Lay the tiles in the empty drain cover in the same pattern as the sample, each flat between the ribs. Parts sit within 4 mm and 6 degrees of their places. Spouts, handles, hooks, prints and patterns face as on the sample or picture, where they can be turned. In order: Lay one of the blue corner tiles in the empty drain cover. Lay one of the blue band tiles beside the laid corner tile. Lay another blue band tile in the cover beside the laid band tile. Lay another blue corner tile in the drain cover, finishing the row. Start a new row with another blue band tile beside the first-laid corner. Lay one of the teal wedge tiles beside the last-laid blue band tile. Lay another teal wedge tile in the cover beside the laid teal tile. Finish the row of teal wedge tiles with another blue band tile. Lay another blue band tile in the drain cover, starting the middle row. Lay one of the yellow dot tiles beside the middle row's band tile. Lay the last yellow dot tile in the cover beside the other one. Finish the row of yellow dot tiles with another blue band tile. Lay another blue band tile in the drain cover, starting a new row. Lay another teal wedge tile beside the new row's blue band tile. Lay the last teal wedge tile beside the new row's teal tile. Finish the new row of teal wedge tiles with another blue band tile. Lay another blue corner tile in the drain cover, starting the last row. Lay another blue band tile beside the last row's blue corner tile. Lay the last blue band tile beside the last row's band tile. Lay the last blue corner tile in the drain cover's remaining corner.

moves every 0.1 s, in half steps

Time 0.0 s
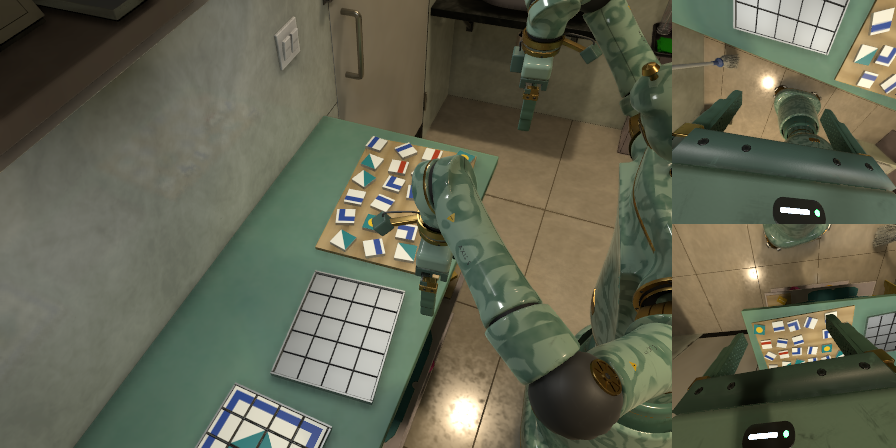C549 R577667466500600501468501405110e618636521 L522683379499600500532500595110e548643313

hold
L496496493e507492498
L486490482e515486492
R502498499 L486488482501498502500
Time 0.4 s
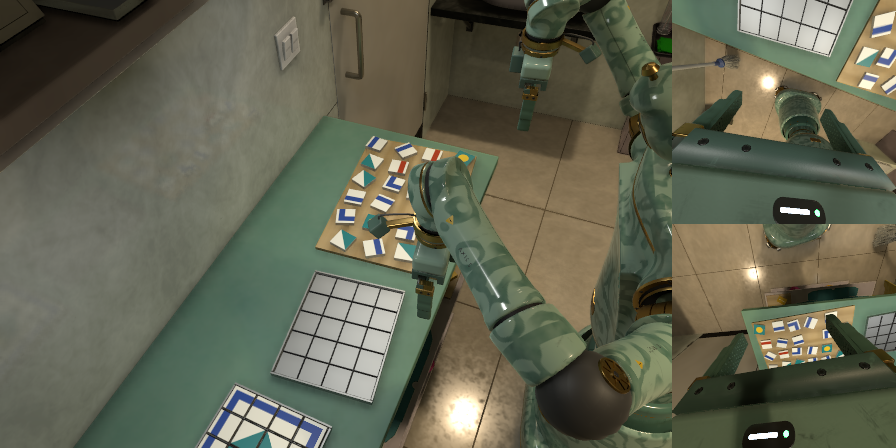C549 R577667466500600501468501405110e618636521 L520681377499600501532500595110e550641313

R502498499 L494494490
hold
hold
B500501500
B502505502
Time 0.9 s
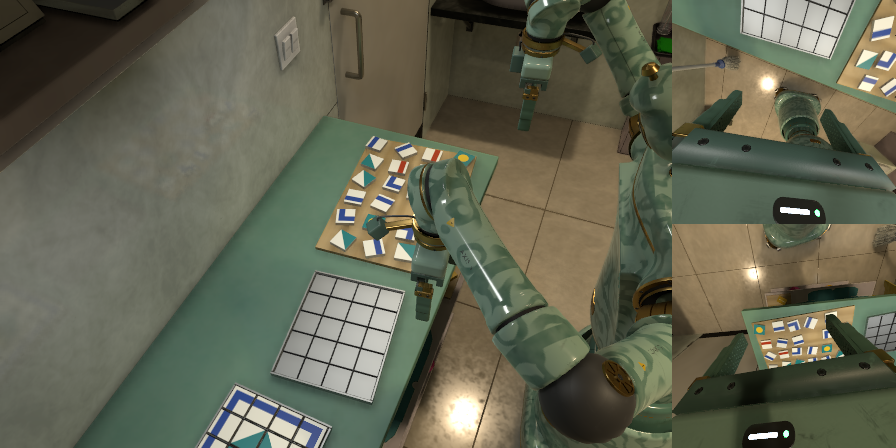C549 R577667466500600501468501405110e618636521 L520681376499600501531500595110e550641312

B506513505
B510522508
B514530510
B517538513
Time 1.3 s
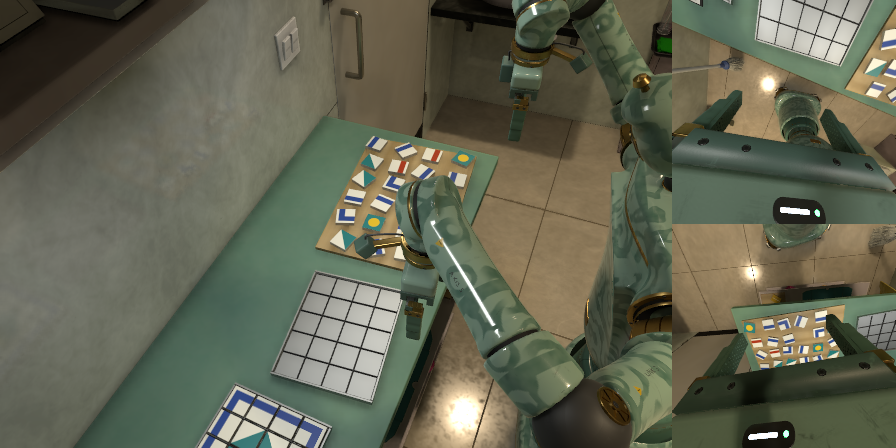C549 R569667457500600501470501405110e608636513 L514681366498600501529500596110e546641302

B519543515
B520546516
B522550517
B522551517
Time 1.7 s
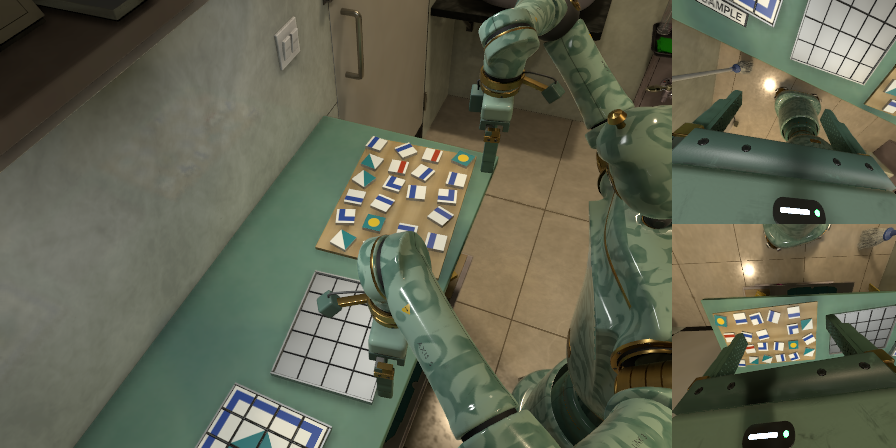C549 R554667440500600501474501403110e588636495 L502681346498600501525500597110e536641281

B521550517
B520546517
B519542515
B516535512
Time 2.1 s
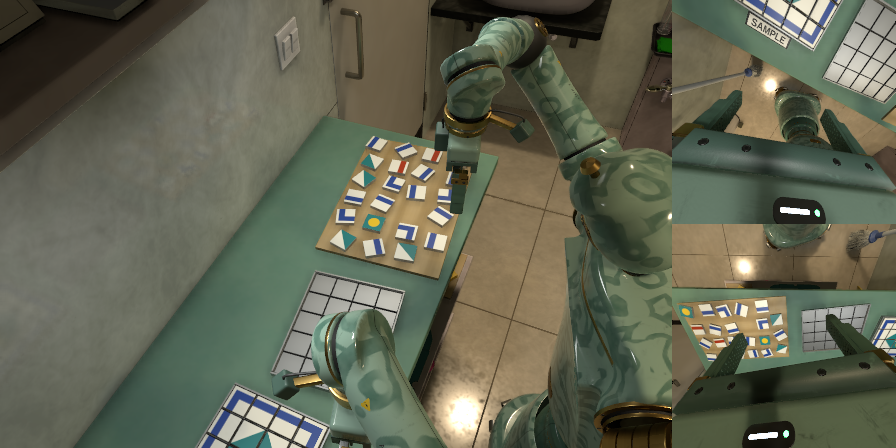C549 R535667415500600501479501402110e568636475 L488681318498600501519500598110e527641259

B512528510
B509521508
B506512504
hold
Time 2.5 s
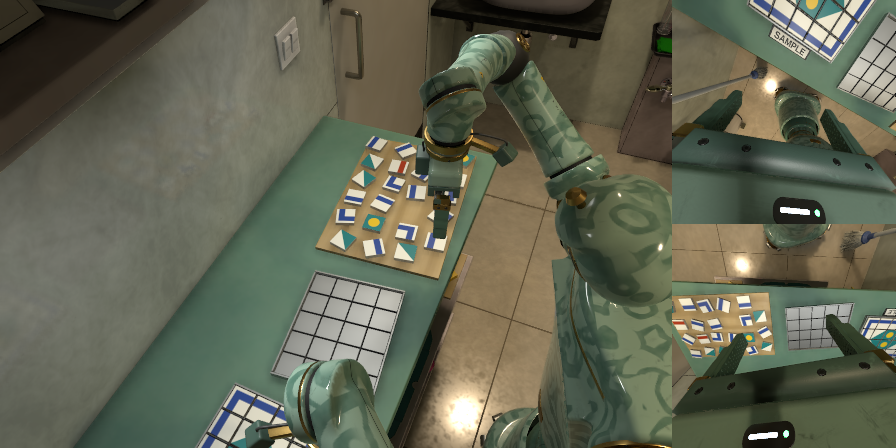C549 R527667404500600501482501402110e560636465 L483681307499600501517499599110e523641248

hold
hold
hold
hold
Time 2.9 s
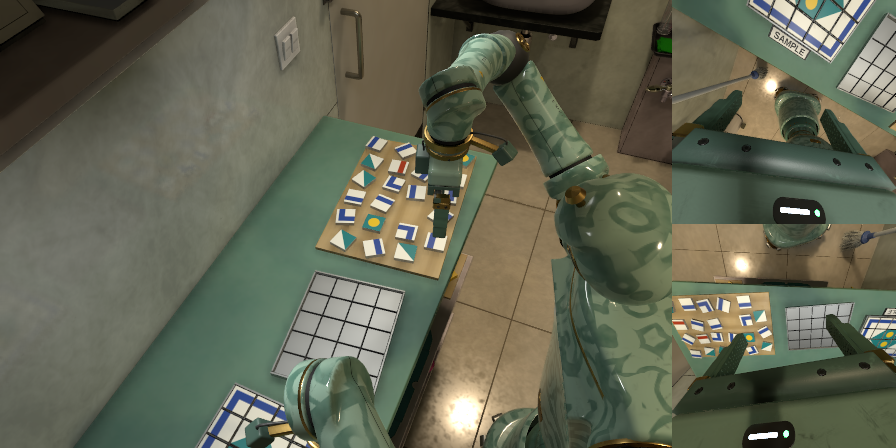C549 R527667405500600501482501402110e560636465 L483681307498600501517500599110e523641248

hold
hold
hold
hold
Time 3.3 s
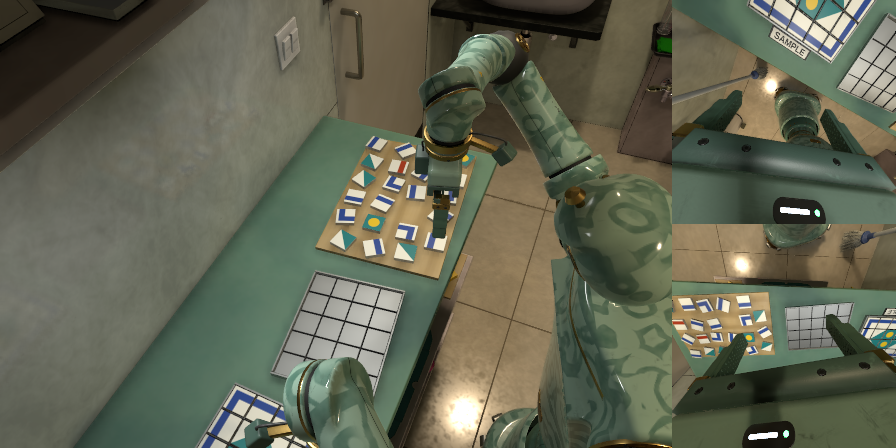C549 R527667405500600501482501402110e560636465 L483681307498600501517500599110e523641248

R509490496500506500460
R518480495500512500460
R530468490500520500460
R539460486500528500472
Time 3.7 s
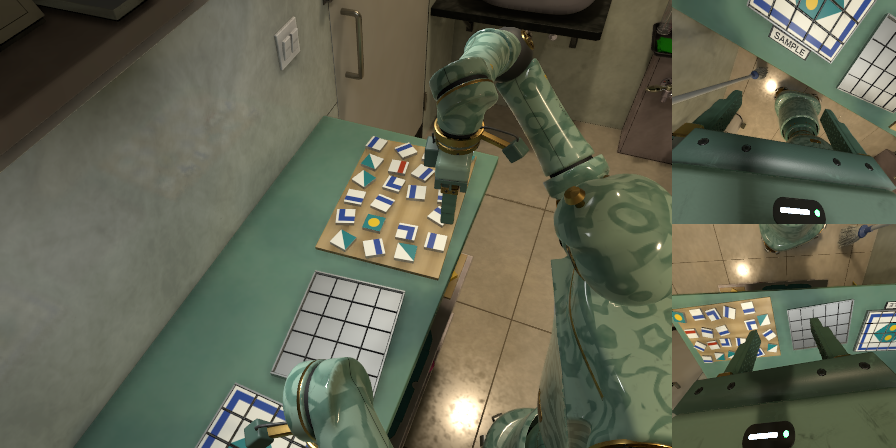C549 R532662403500600501470501405056e561634464 L483681307498600501517500599110e523641248

R539460486500528500500
R534464489498524499500
R526472491498518499500
R516484494500512500500
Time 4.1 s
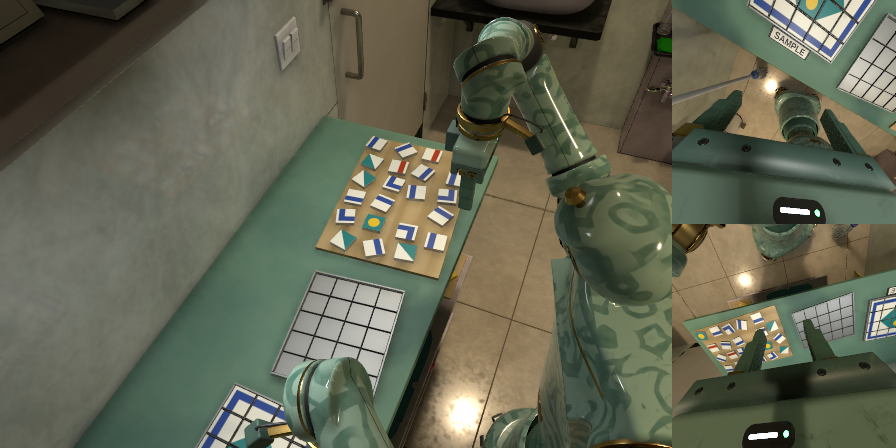C549 R538655401500600500456500410052e564630462 L483681307498600501517500599110e523641248

R509492496
R504496499
hold
hold
hold
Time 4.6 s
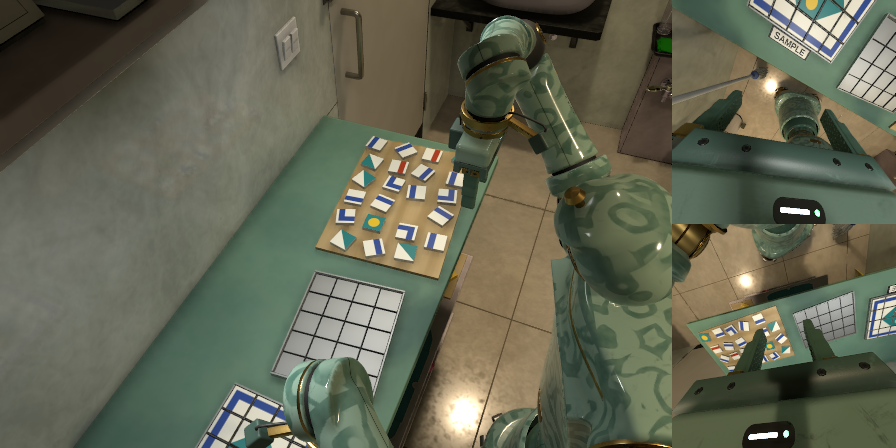C549 R539654401500600500454500411052e565629462 L483681307498600501517500599110e523641248

R494502507500506500500
R487510517500510500500
R474524532500516500500
R465536542500522500500
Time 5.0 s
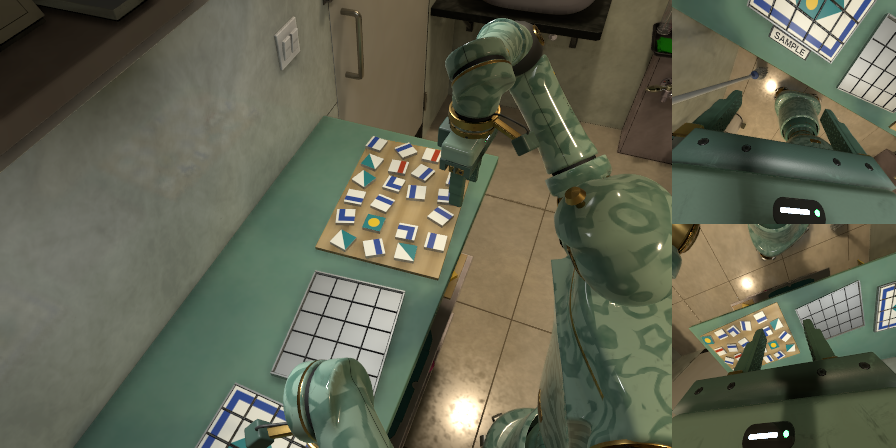C549 R535658406500600500445500416052e565632464 L483681307498600501517500599110e523641248

R459548549500528500500
R456558554500530500500
R455562556502530501500
R455560556502530501500
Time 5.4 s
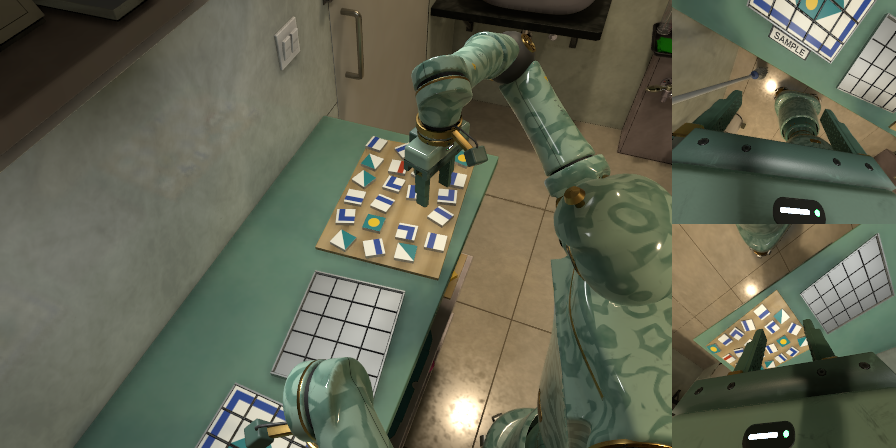C549 R524671417500600500428501431052e565640471 L483681307498600501517500599110e523641248

R455560556500532500500
R453562557500532500500
R453562557501530502500
R453562557501530502500
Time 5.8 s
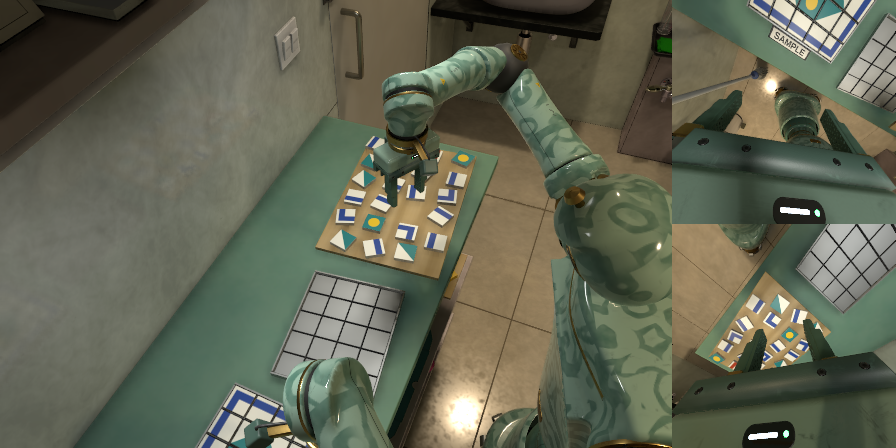C549 R514684430500600500414500449052e565649477 L483681307498600501517500599110e523641248

R455560556502530501500
R455560556502532501500
R453560555501530502500
R453562557501530502500
